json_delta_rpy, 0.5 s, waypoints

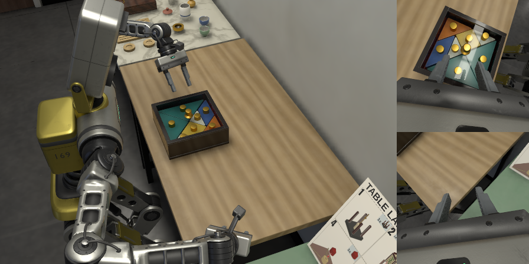R 365 -409 157, 36 61 -71, 86 -51 0, 51. L 343 230 177, 19 -61 -77, -96 -29 0, 52. Base. Camera 170 -1044 1192, 13 70 -70, 98 -22 -4

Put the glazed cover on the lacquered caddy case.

{"right": {"position": {"x": 0.4, "y": 0.1, "z": 0.1}, "rotation": {"roll": 0.0, "pitch": -0.1, "yaw": 0.5}}, "left": {"position": {"x": -4.9, "y": 39.2, "z": 19.7}, "rotation": {"roll": 0.1, "pitch": 0.0, "yaw": -0.1}}, "base": {"forward": 0.1, "left": 0.0, "turn_left": -0.1}}
